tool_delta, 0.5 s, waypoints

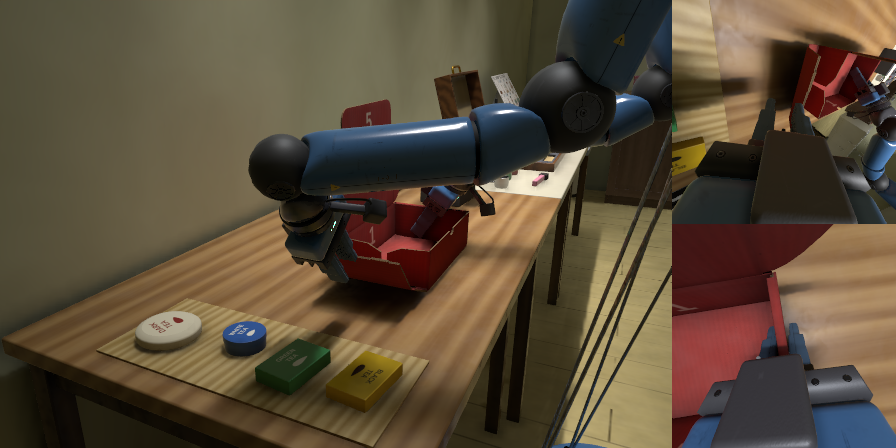R 175 370 1092, -43 84 32, 47 -10 88, 17. L 3 302 730, 30 77 56, 37 -63 68, 26. Base. Camera 396, -1 31 95, 100 2 0

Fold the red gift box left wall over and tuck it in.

R499502504497501499496 L500495562495500500524 B500500500
